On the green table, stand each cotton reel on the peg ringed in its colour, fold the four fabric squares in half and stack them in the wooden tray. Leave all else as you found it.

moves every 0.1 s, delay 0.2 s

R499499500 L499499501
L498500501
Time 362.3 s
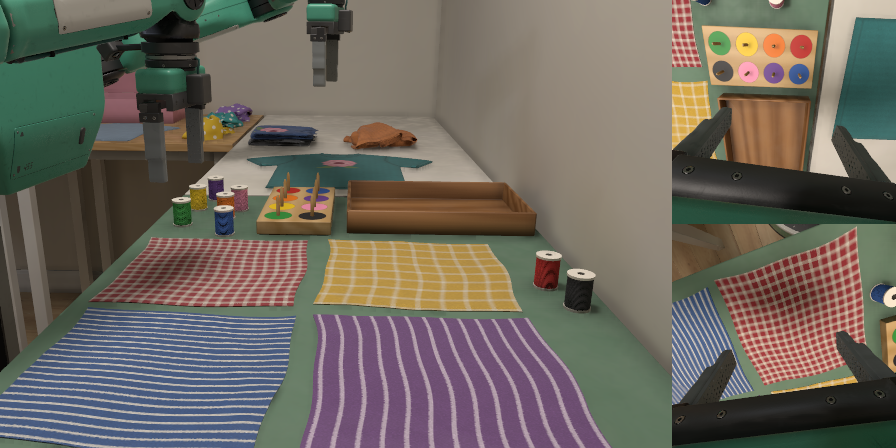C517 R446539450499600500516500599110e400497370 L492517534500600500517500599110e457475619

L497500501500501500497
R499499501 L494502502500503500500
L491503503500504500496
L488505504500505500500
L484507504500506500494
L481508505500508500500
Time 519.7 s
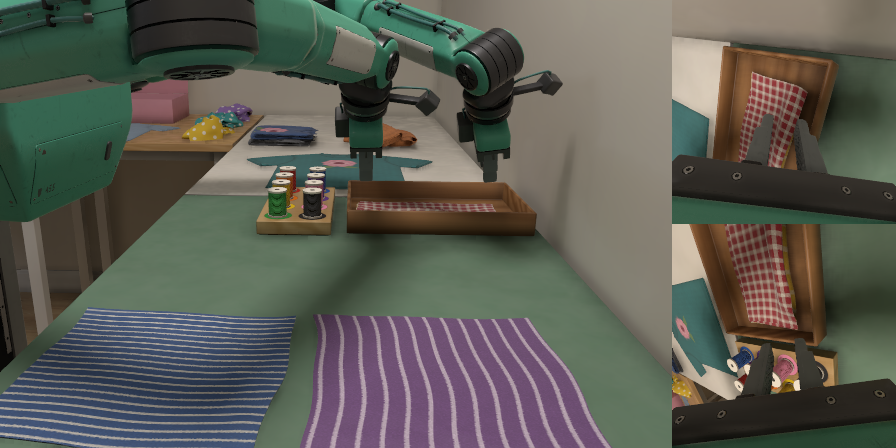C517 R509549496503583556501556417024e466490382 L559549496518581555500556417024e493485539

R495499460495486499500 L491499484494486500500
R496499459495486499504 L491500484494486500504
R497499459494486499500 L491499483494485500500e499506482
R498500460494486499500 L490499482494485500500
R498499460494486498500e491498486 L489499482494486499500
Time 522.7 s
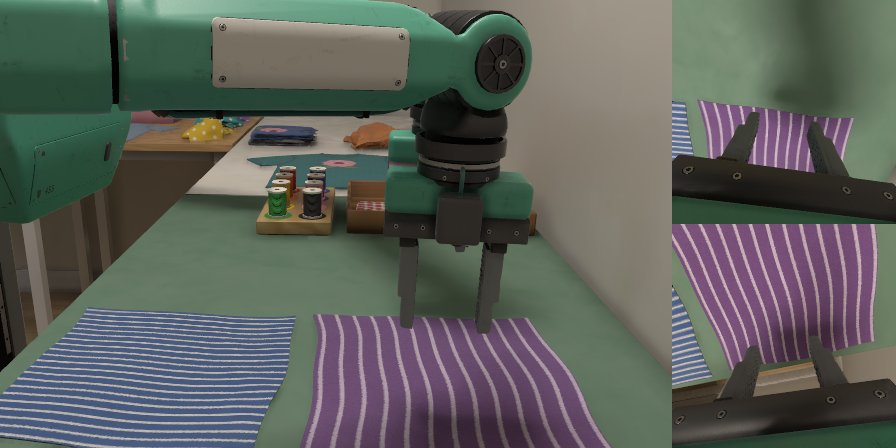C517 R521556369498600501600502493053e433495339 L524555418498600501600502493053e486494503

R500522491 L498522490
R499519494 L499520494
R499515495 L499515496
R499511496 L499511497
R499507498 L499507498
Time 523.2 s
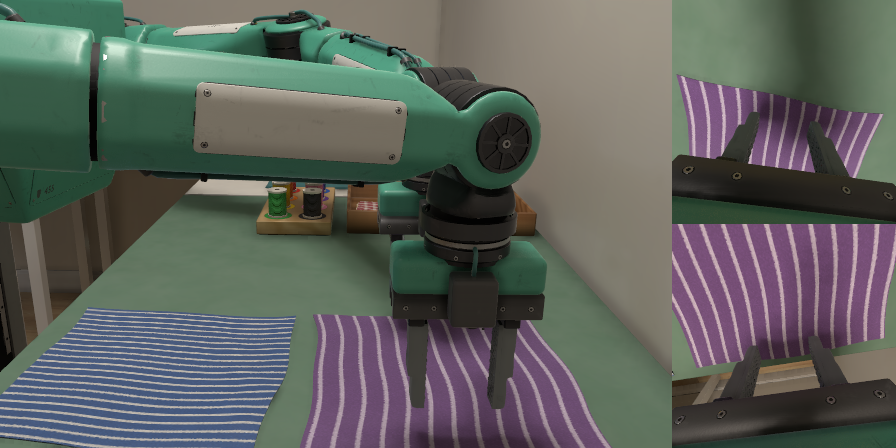C517 R522569360500600501600500499053e432501338 L522568410500600500600500499053e483502495

R499503500 L499504499
R499500500
R499499501500499500500
L499499502
hold
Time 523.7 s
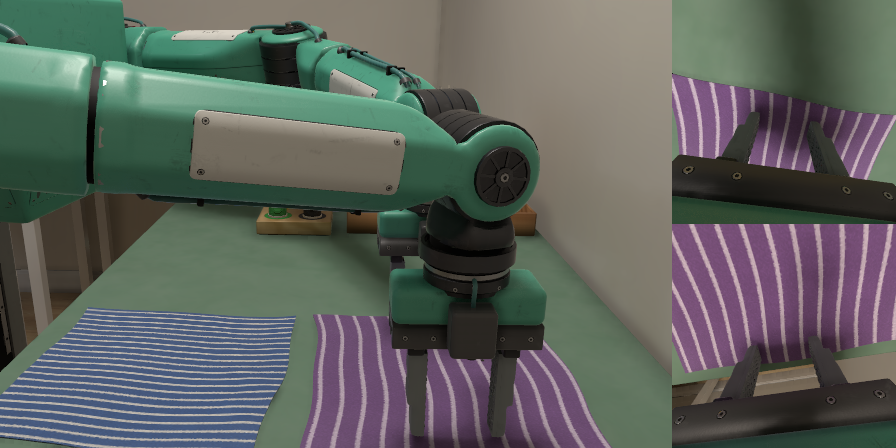C517 R522573359500600500600500499053e432503337 L522572408500600500600500499053e481505492

hold
hold
R500498502 L499499502
R500498503 L499499503
hold
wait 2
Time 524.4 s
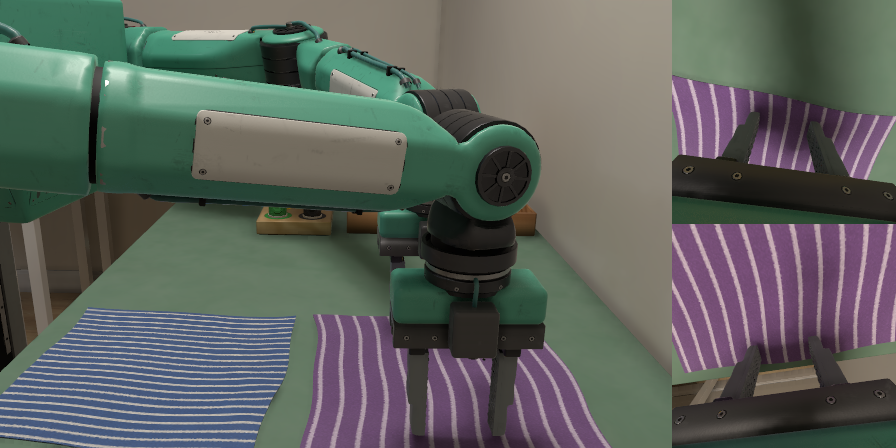C517 R522573359500600501600500499053e432503338 L522572409500600500600500499053e482505493

R499501501 L499500501
R499504501 L499504501
R499506501 L499506501
R499505501 L499504502
R499503501 L498502502
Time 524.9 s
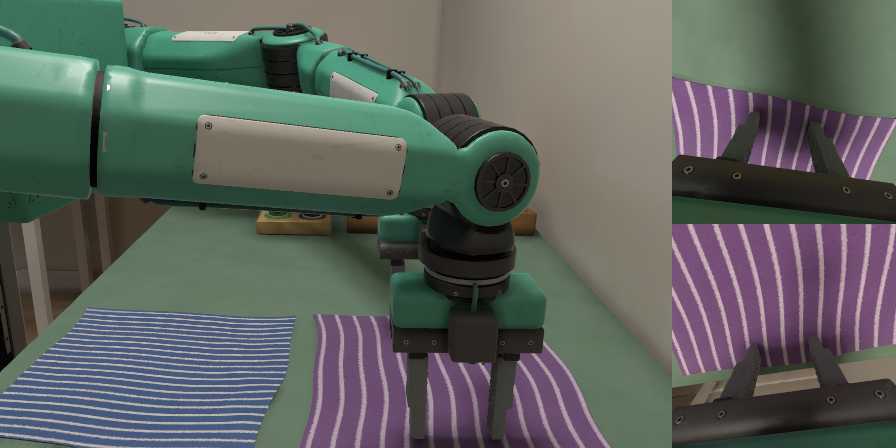C517 R522574359500600501600500499053e432503338 L522574409500600500600500499053e482506493

R499502501
R499503501 L499502501
hold
hold
hold
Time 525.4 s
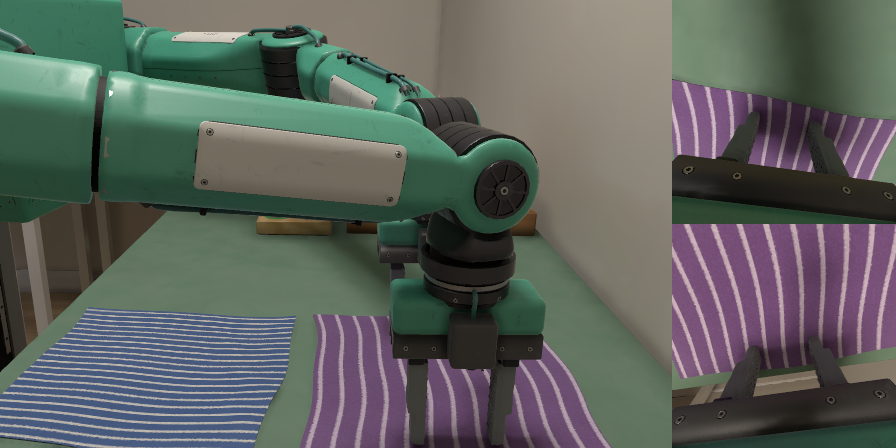C517 R522575359500600500600500500053e432504338 L522574409500600500600500499053e482506493

R499502501500500500492 L499502501500500500492
hold
hold
L499502502
R500503500500501499490 L499502502500500500490
hold
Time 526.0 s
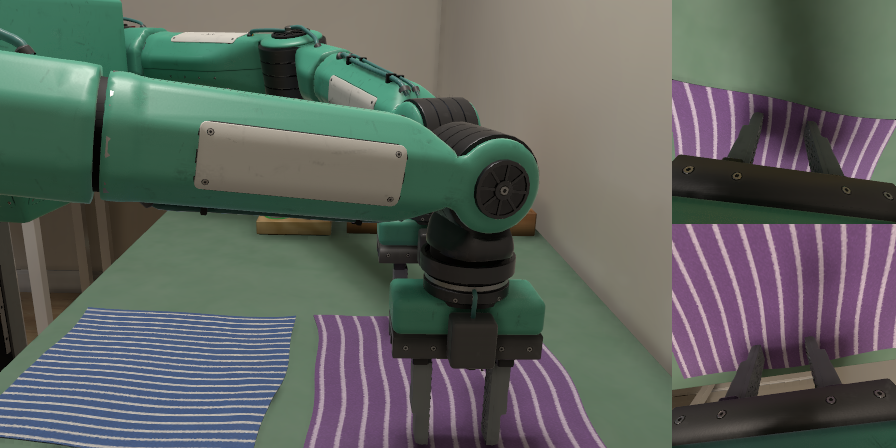C517 R522575359500600500600500500045e432504338 L522574409500600500600500499046e481507492

R500502501
hold
R500502501500499500490 L499502501500500500490
hold
hold
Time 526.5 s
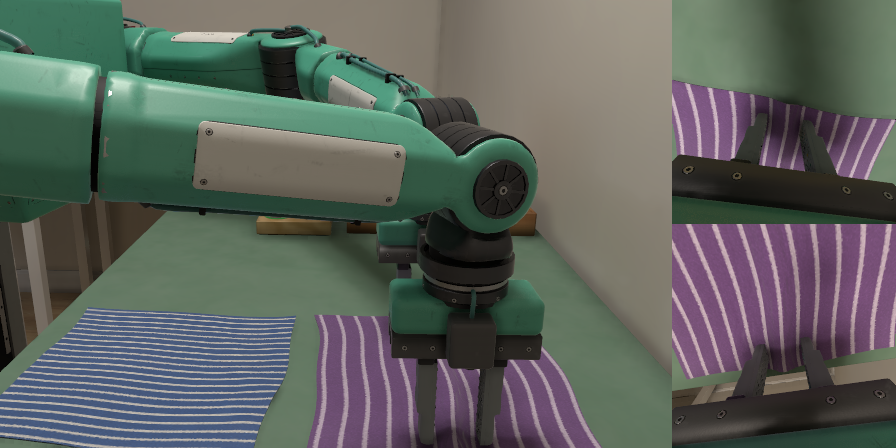C517 R522575359500600500600500499028e432504338 L522574409500600500600500499028e481507492

hold
R500503500500500499490 L500502501500500500490
hold
R500502500
hold
R500503501500500500491 L499502502499500500491
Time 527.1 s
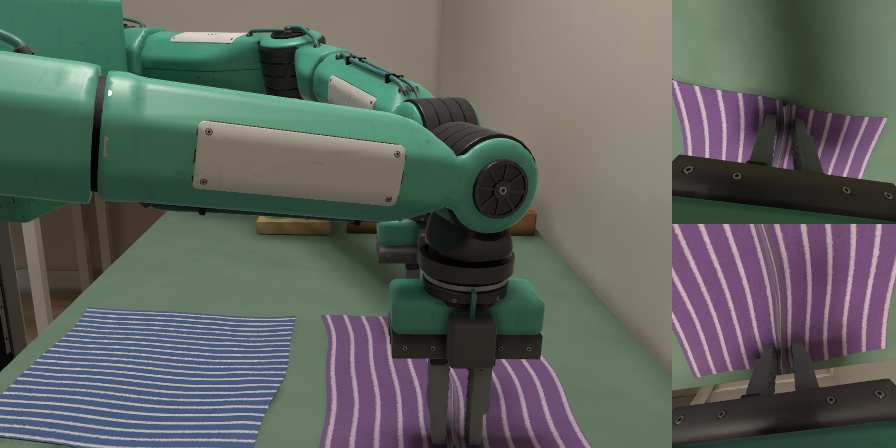C517 R522575359501600500600499499018e432504338 L522574409500600500600500499018e481507492

hold
R500502501 L500502501500500500500
hold
R499502500500500500495 L499502501500500500495
hold
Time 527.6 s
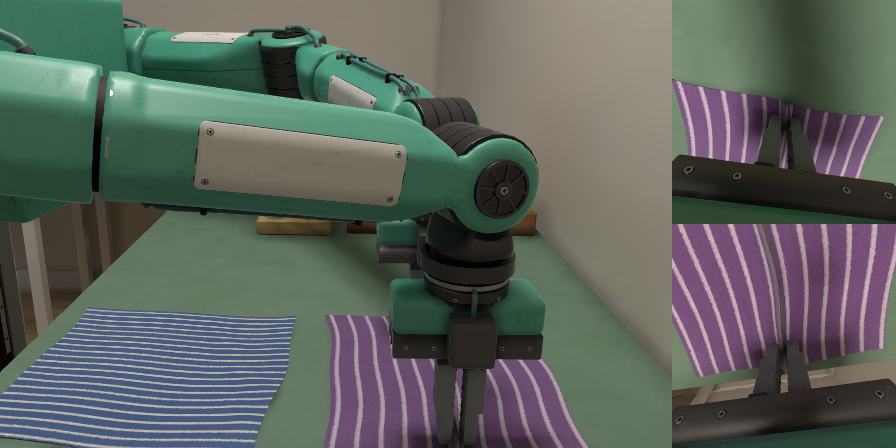C517 R522575359500600500600500499008e432504338 L522574409500600500600500499009e482507492

hold
R500503501
hold
R500502501 L499502501500500500490
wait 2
R500501501 L499500501499499500500
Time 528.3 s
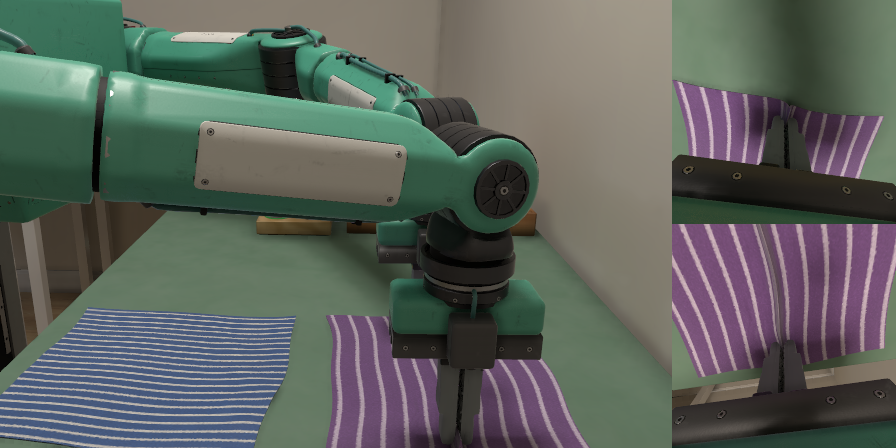C517 R522575359500600500600500499003e432504338 L522574409500600500600500499003e481507492

R500499501 L499499501
R500495501 L499495501
R499491500 L499491501
R498486501 L499486502
R499483501 L499483502
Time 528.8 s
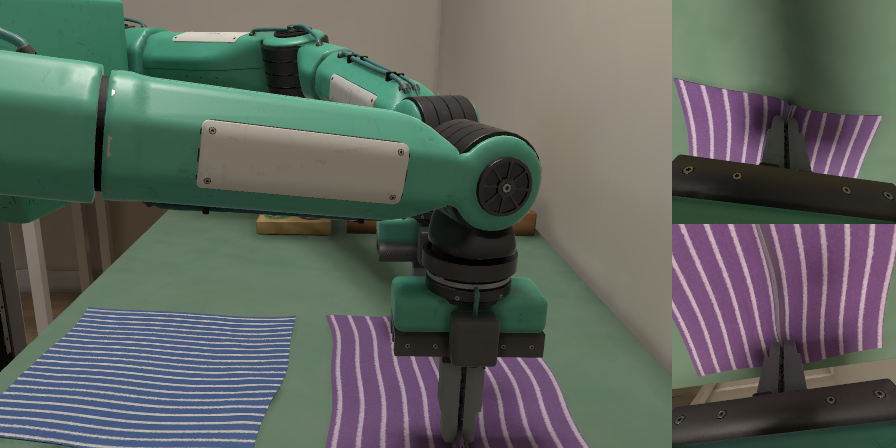C517 R522574359500600500600500499003e432504338 L522573409500600500600500500003e482506493

R499480501 L499481501
R499478501 L499479501
R499475501 L498474501
R499472501 L498472502
R499469502 L498469502e496484494
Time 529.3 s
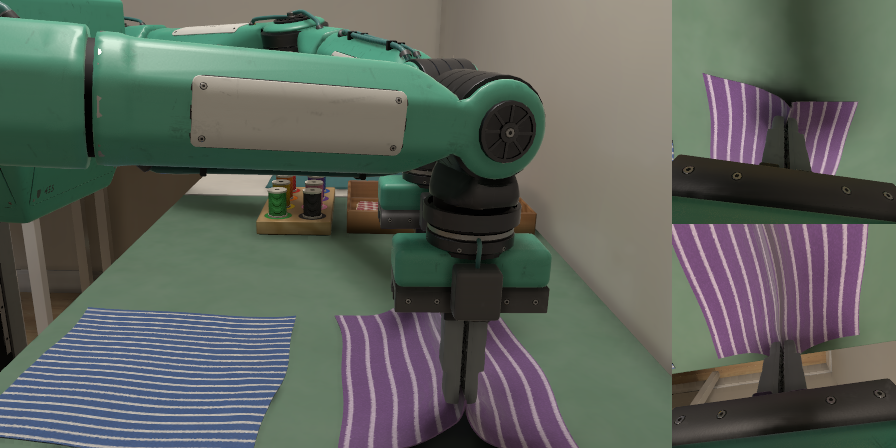C517 R522564359500600500600500499003e431501337 L522563409500600500600500500003e482502494

R499466502 L499467501
R498466501e501485503 L499466501
R498466502 L499466502500500501500
R499466505 L499467505
R498468508500501501500 L500468508500501500500
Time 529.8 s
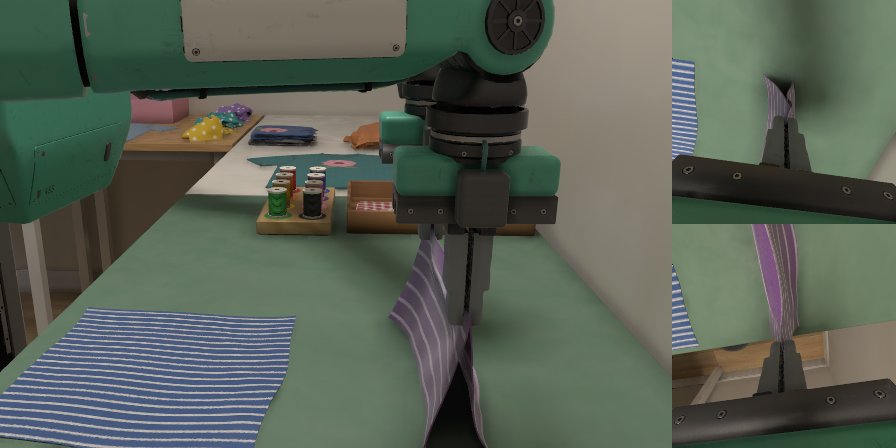C517 R522547359500600500600500499003e431494338 L522546409500600500600500500003e481492493

R497471515500503501500 L502472516500503501500
R496477523500504501500 L503477523501504501500
R496484528500505501500 L505485528501505501500
R495491531500506502500 L505491530501506502500e508493523
R495496532501506502500 L505496531501506502500
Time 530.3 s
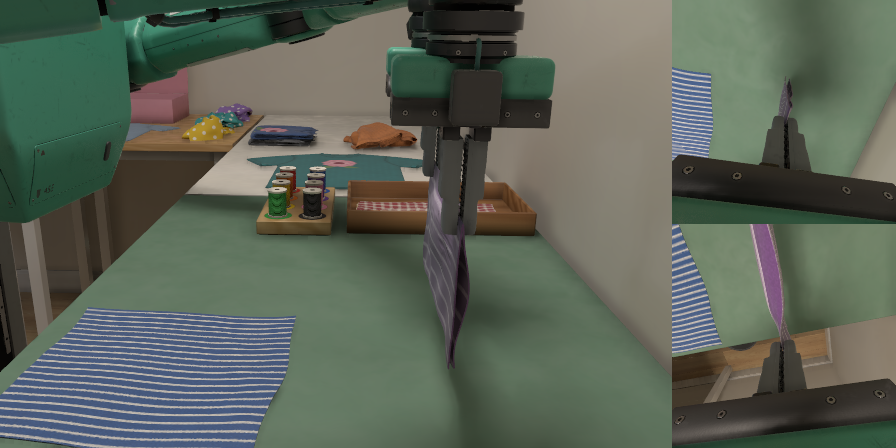C517 R521532367499600500600501494003e432487340 L524531416499600501600501495003e482484498

R495497532501506502500 L505497532501506502500
R495498533501506502500 L505498532501506502500
R495498534500506502500e511495511 L505498532501506502500
R495498534500506502500 L505498532501507502500
R495497533501506502500 L505498532502507502500
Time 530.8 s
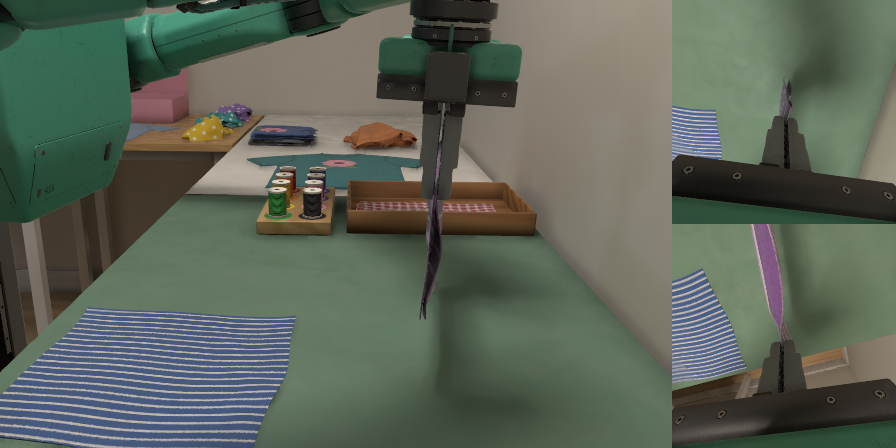C517 R519530385495600502598505483003e437485344 L528529433495600503598505483003e487482514

R495498533501506502500 L505499531502506502500e504500520
R495499533501506502500 L505499530501506502500e503499521
R495498534501506502500 L505497531501506502500
R495498534501507501500 L505497531502506502500
R495498534501507501500 L505498531502506501500
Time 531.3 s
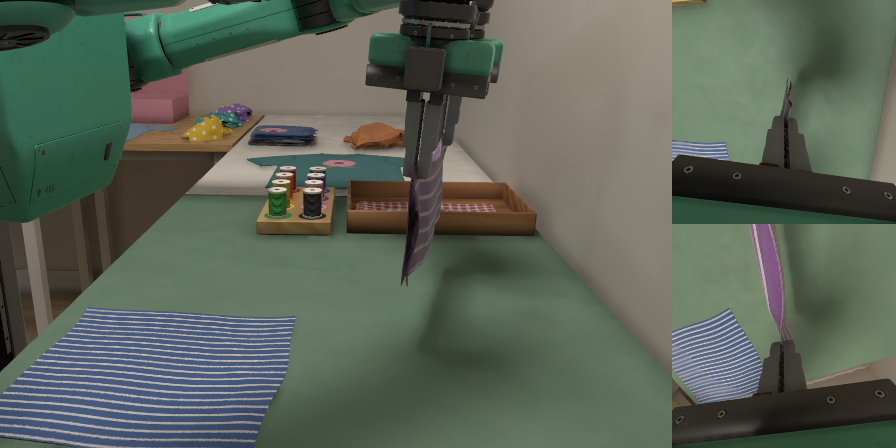C517 R517530403492600504595509471003e443483350 L531529450492600506595509471003e491481528

R495498534501506502500 L504499531502507501500
R495497535501506502500 L505498530501507502500e501500518
R495498534501506502500 L505498530501506502500e500498517
R495498533501507502500 L506498530502507501500
R495498534502507502500e512496518 L506498529502508501500
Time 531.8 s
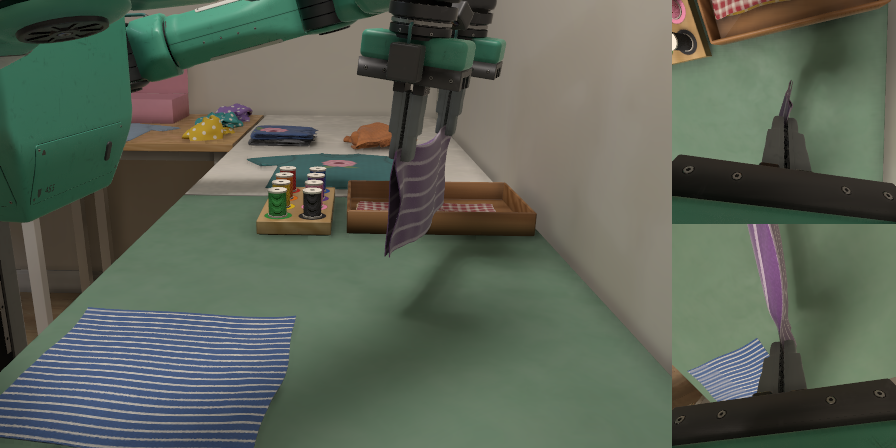C517 R515529421489599506591512460003e449481357 L535528466490599510591513460003e492481540

R495498534502507502500 L506498528502507502500
R495498534501508502500 L506498527503508502500
R495499534502508502500 L507499526503509502500
R495499534502509502500 L507499526503508502500
R495499533502509502500 L507499526503508501500e499498508
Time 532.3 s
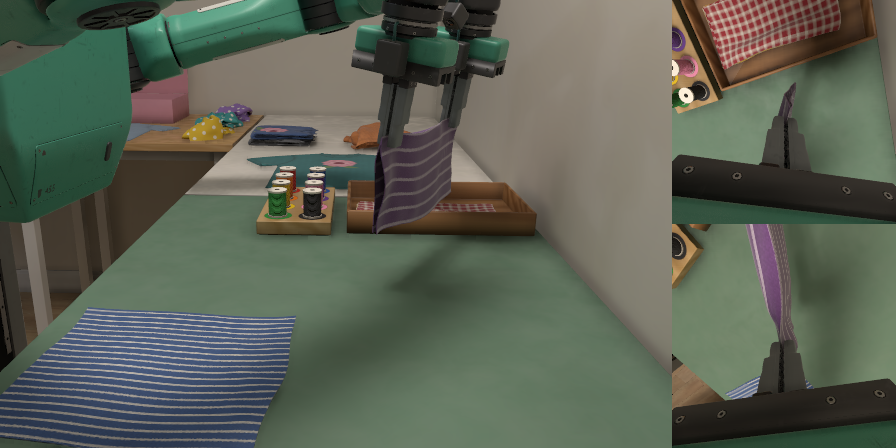C517 R513528440487599511583517448003e455479367 L539528482489598516583518448003e492481549

R495499533503509502500 L507499524503509501500e498493505
R495499533503509503500 L507498523503510502500e497491503
R496499533503509503500 L508499523503510502500e498495503
R496499534503510502500 L508499523504510501500e499499504
R496499534503510502500 L507499523504510501500e500500503
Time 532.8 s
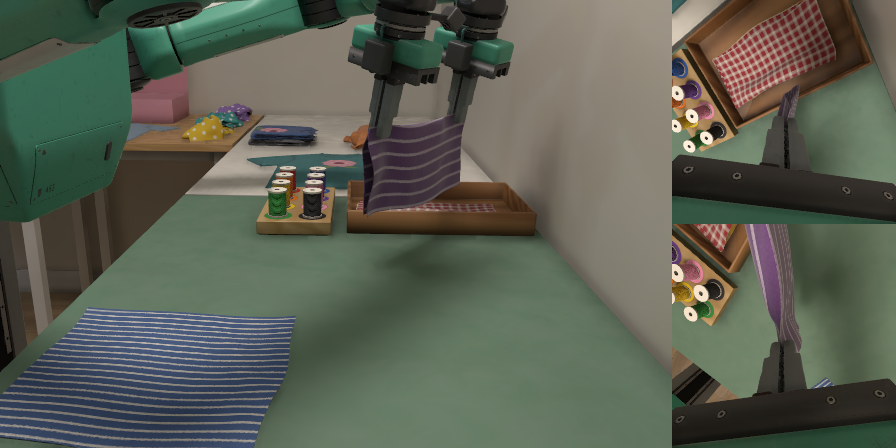C517 R511529459484597518572524435003e460479376 L544528495489597523572524435003e491478554

R495499534503509502500 L507499522504510501500e498496503
R496499534503509502500 L507499522504510501500e497492502
R497499534503509502500 L506498521504510501500e497494503
R497499534503510502500 L506499521503510501500e499499504
R497499535503510501500 L507499521503510501500
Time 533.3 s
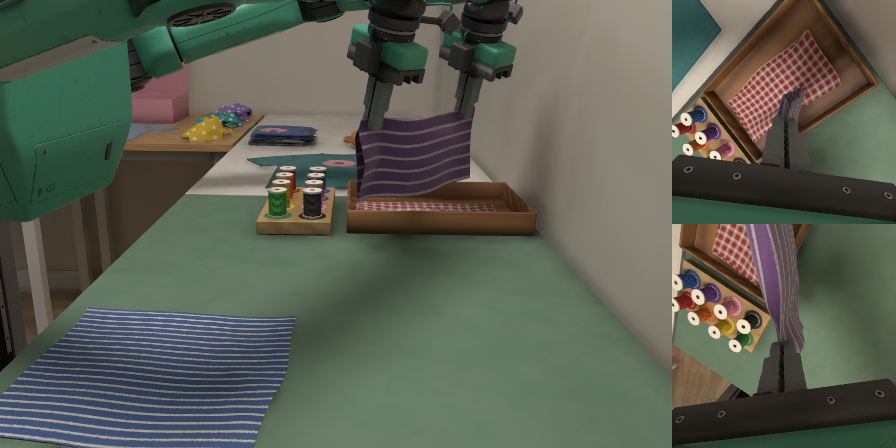C517 R510528478484595526558530424003e465479386 L549528508492594532558531425003e489475558

R497499535503510501500 L506498521504510500500
R497499535504510501500 L505499521504510500500
R497499534504509501500 L505499520504510500500
R498499534504510501500 L506499519504510500500
R499500535504511501500 L506499518504511501500
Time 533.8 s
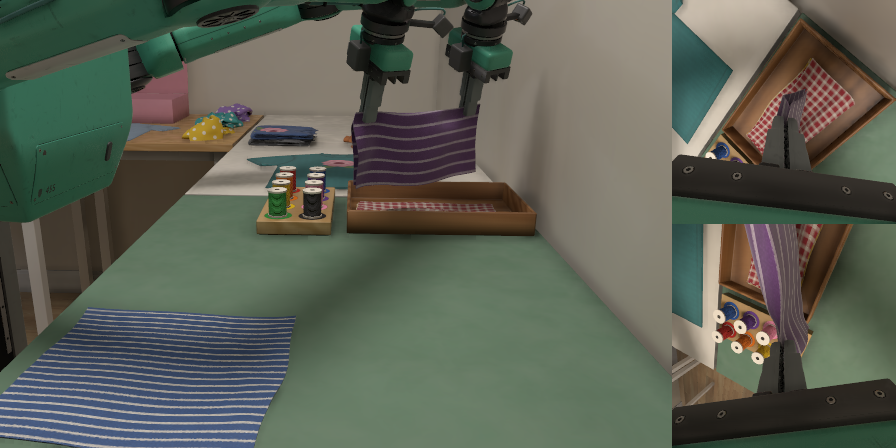C517 R509528498487593534542536417003e468479398 L553528520497592539542537417003e488474563

R499500535503511501500 L506500517504511501500e498499505
R499500534503511501500 L505500516504512500500e498498506
R500500534504512501500 L505500515504512500500e498500507
R501501534504512501500 L505500514504512500500e498501507
R502501533504512500500 L506501513503513500500e498501508
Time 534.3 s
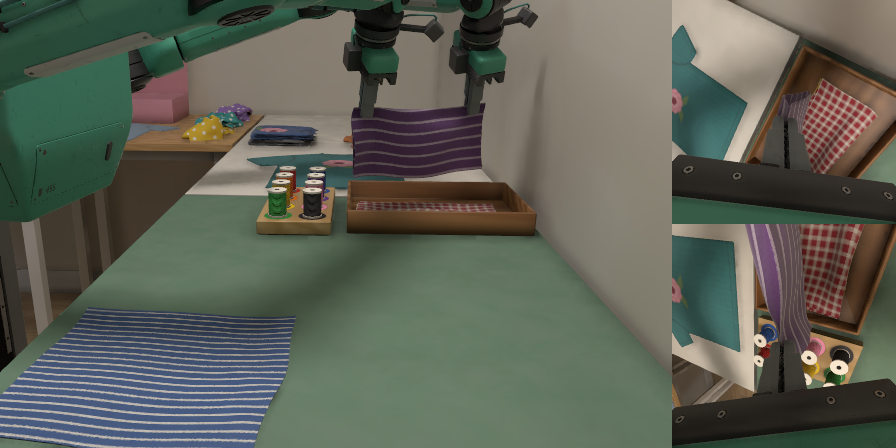C517 R510529520493590543520543412003e471478413 L558528531507588546521544413003e486473570

R502501532504512500500 L505501512503513500500
R502503529504511500500 L503503511503511499500
R501507526503510500500 L502507509503510499500
R501512518503508500500 L502512506503507500500
R500515511503505499500 L501515504503504500500
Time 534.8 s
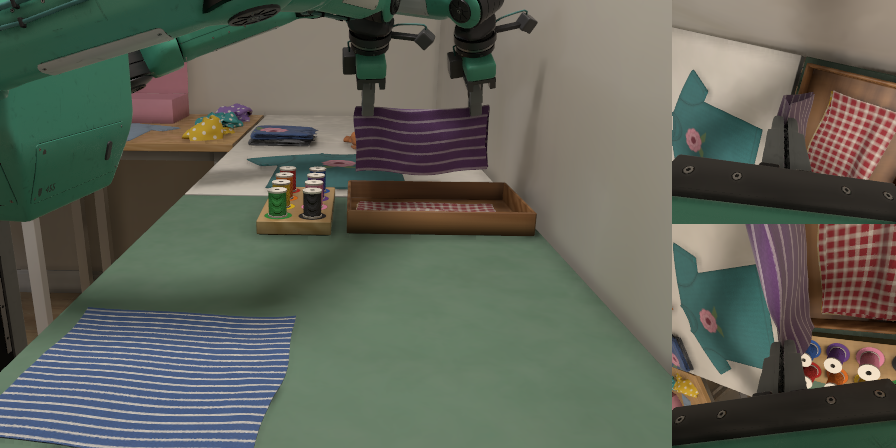C517 R512532537503587549501549413003e471478426 L561531538518586548501549413003e484474576

R500516504 L500515500503502500500
R499514500502500500500e502508501 L499514499
R499512499e502508499 L498512499
R499508499 L499508500501500500500
R499505499 L499504499
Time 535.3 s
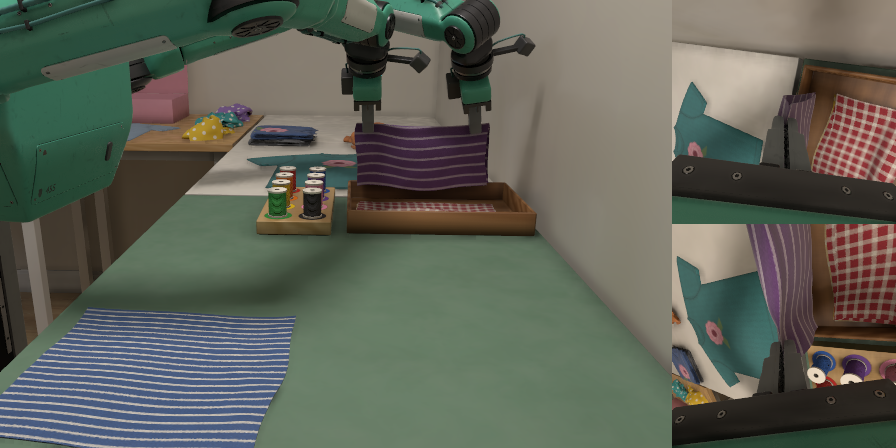C517 R512540540505585552497552415003e471481427 L562539539520584551498552415003e485477576

R499503499 L499503499
hold
hold
hold
hold
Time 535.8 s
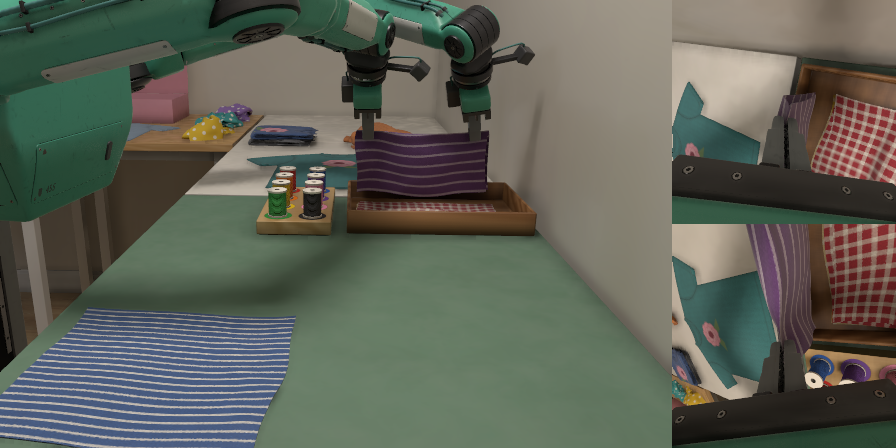C517 R512542541505585552497552415003e472483427 L562541539520583552498553415003e486478576

hold
R498499497 L498498497
hold
R499499498501500500500
hold
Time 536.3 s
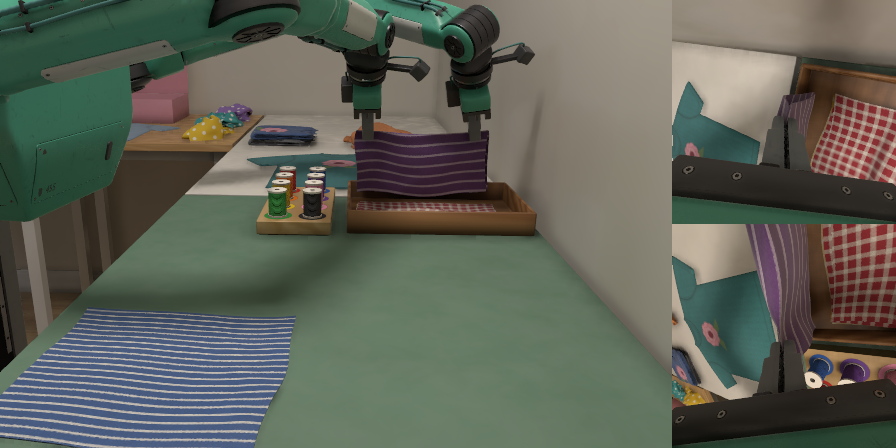C517 R512542540505585552497552415003e472482427 L561541538520583552498553415003e486478576

hold
hold
hold
hold
hold
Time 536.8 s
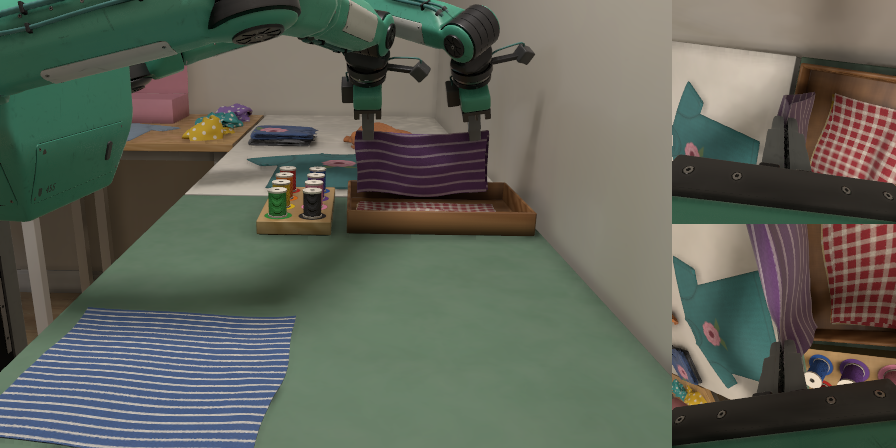C517 R512542540505585553497553415003e472483426 L561541538520583552498553415003e486478576

hold
hold
R499499498 L499499498
R499500497 L499500497
R498502495 L499502496501500500500
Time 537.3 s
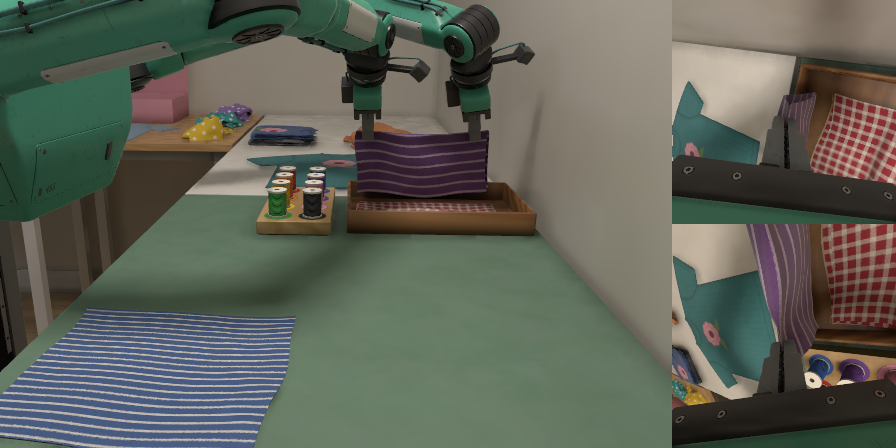C517 R512542540505585552497553415003e472483426 L561541538520583552498553415003e486478576

R498504494501500500500 L499504494
R499505492502500500500 L499505492502500499500
R499507490 L499506490e504501488
R499508488501500500500 L498507488501501500500
R499508487502500500500 L498507487501500500500
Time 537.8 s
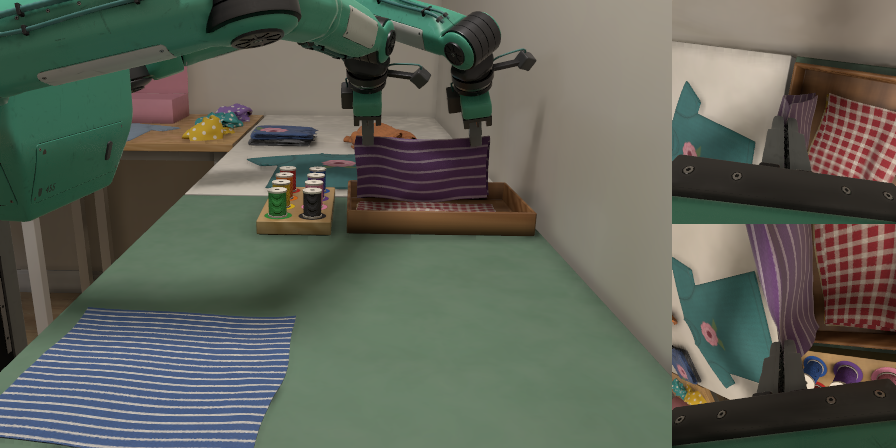C517 R512545537505584554497554416003e473484423 L562544535520582553498555416003e487479573

R499508486 L499509486502500500500
R499509486 L499509486
R498509487501500500500 L498509487501500500500
R498509487 L498508487501500500500
R499509486501500500500 L499508487
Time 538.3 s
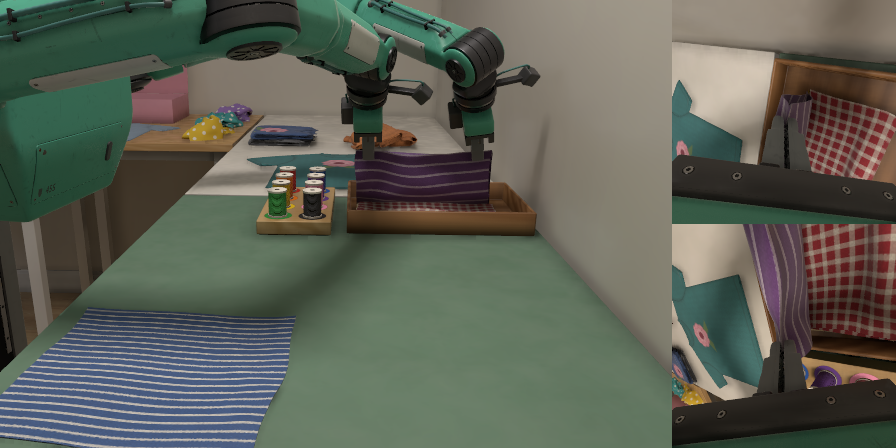C517 R512550530505583556498556417003e473487416 L561549528520581555498557418003e489481567

R500509486 L499509486501500500500
R499510487501500499500 L499510487
R499510488 L499510488501500500500
R498510489501500500500 L499510488
R499511488 L498511488501500499500
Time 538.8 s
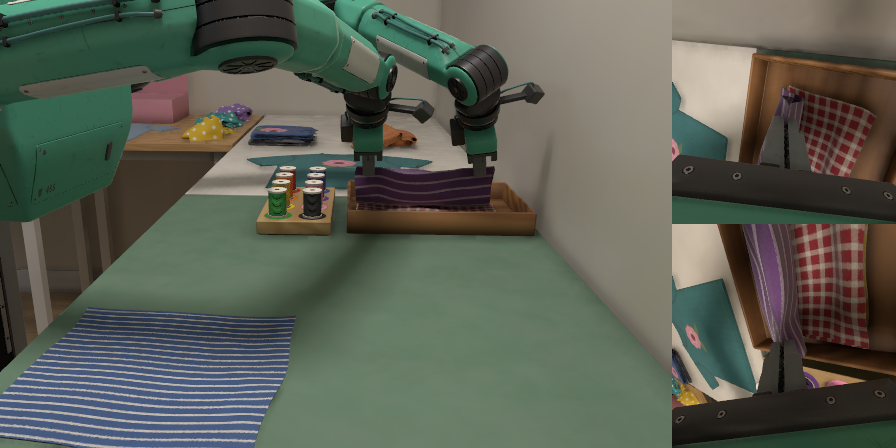C517 R512556523505582557498557418003e473490408 L561555521520580556498558418003e492485560

R500511488502500500500 L499511488502501499500
R499511489 L500510490
R499511490 L500510490501500500500
R499509492501500500500 L499509492501500500500e504508484
R499507493502500500500 L499507494502500500500e502505486
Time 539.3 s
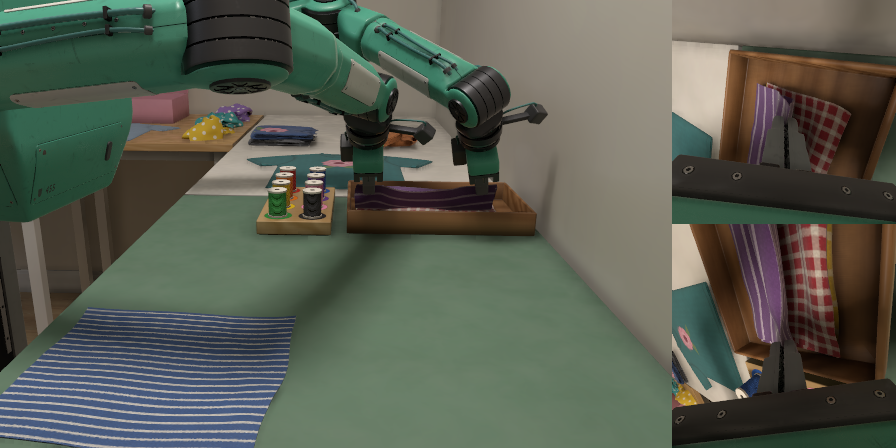C517 R511563517505581559498559419003e473494402 L561562515521579558498560420003e493489554

R499505495 L499504495
R499503497501500500500 L499503496501500500500
R499501498
hold
hold
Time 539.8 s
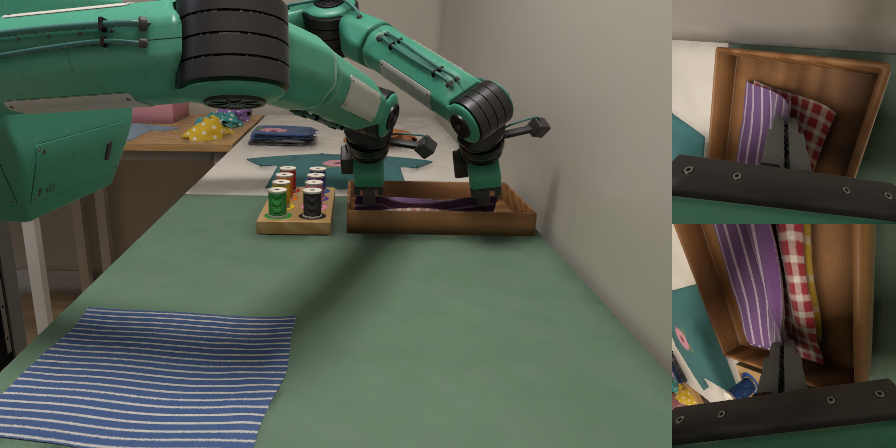C517 R512566514505579561498561421003e473497399 L561565512520577560498561421003e494491548

hold
R499499500500501500515 L499499499500500500516
hold
hold
R499499499
R499499498
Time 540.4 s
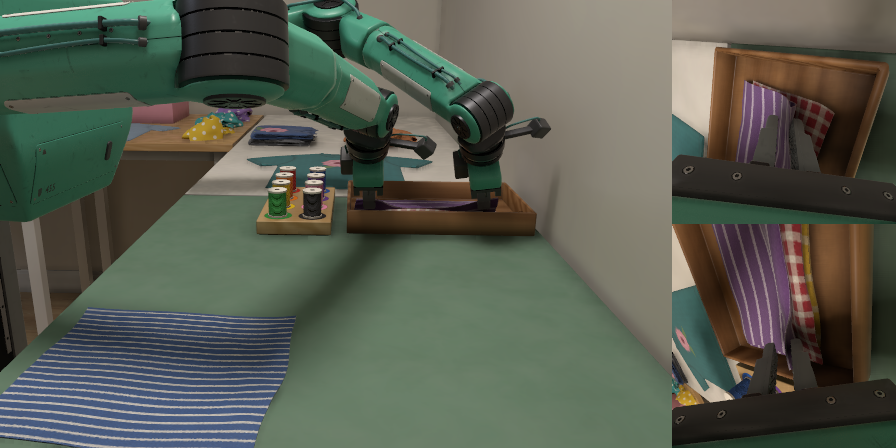C517 R512566514505579561497561421018e472497399 L561565512520577560498561421019e494491548

R499498497 L498498498
R499497496 L498497496
R499496495500500500503 L499496495
R499496494 L499495494
R499495493 L499495493
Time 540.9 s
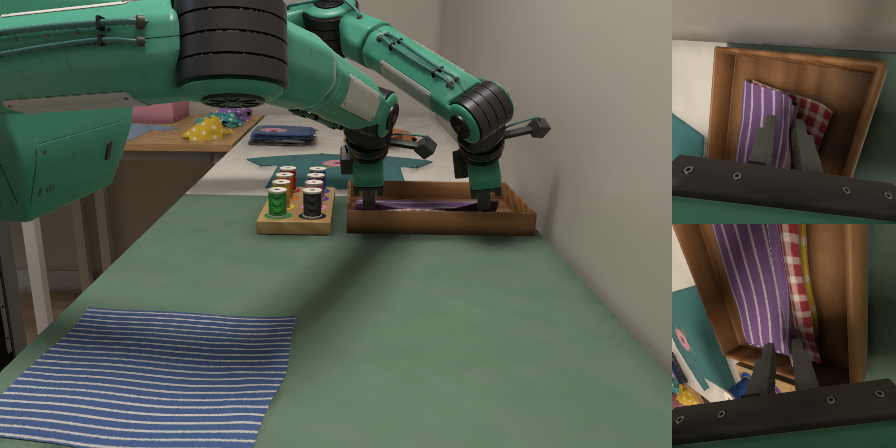C517 R512566513505579561497561421018e472497397 L561565511520577560498561421019e494491548

R498494493 L499493493
R498492493 L499491493
R499489493 L498489493
R499485494 L498486493
R499482493 L499483493
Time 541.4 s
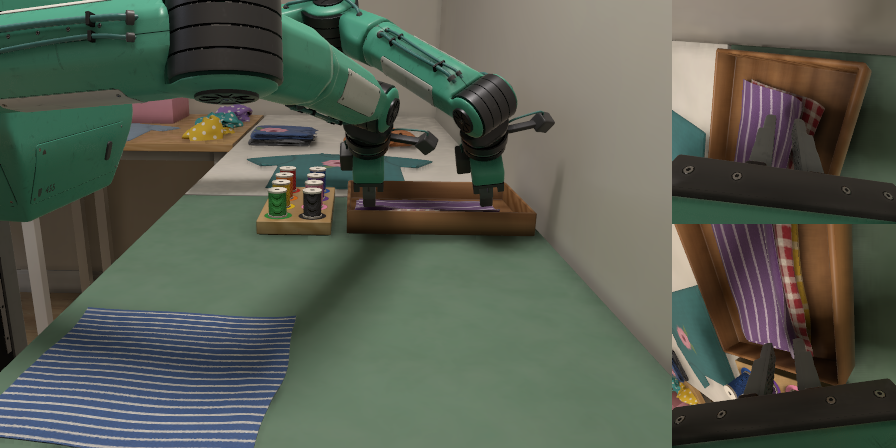C517 R511563509505579561497561421021e471495394 L561562508520577560498561421019e494490545

R499480492 L499480493
R498484494 L499483494
R498492498
hold
R500500500
